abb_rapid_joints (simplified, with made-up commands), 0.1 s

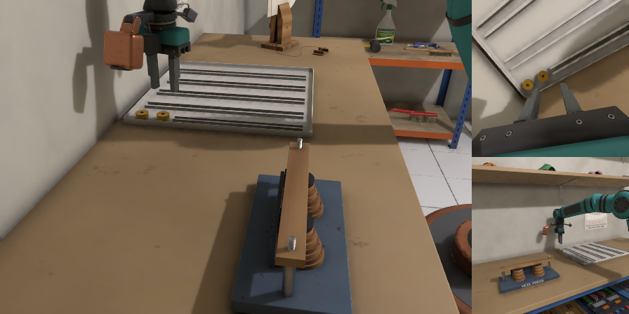R joints -7 25 73 0 82 -67, 903 104 894, 0 1 -100, -96 27 1, 39. Camera 589 957 1213, 16 -86 -48, -98 -18 1
MoveAbsJ [-7.0,25.4,73.0,0.3,81.6,-67.2], v10, fine, tool0;
g_MoveTo 39.2;

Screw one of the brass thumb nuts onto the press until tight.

MoveAbsJ [-6.0,27.0,74.3,-0.1,78.5,-67.3], v300, fine, tool0;
